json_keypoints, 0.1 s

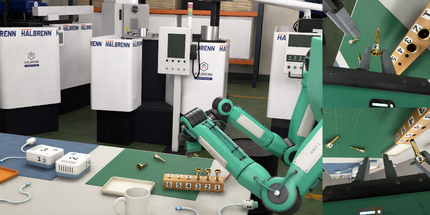R 592 -125 123, 64 29 -71, -41 91 1, 30. L 580 -17 130, 9 -66 -75, -27 71 -65, 23. Base. Camera 528 1440 647, 11 -97 -24, -99 -12 3
{"right": {"points": [514.2, -159.9, 207.4, 601.7, -147.5, 122.5, 581.4, -101.8, 122.9]}, "left": {"points": [568.9, 62.1, 219.5, 573.8, -1.6, 115.6, 585.3, -32.3, 144.0]}, "base": [0.0, 0.0, 0.000]}

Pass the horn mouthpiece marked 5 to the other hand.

{"right": {"points": [526.6, -160.8, 201.6, 614.1, -164.4, 115.8, 602.0, -115.9, 116.0]}, "left": {"points": [555.9, 65.5, 221.0, 577.1, -3.4, 124.6, 579.7, -18.1, 137.8]}, "base": [0.1, -0.2, 0.000]}
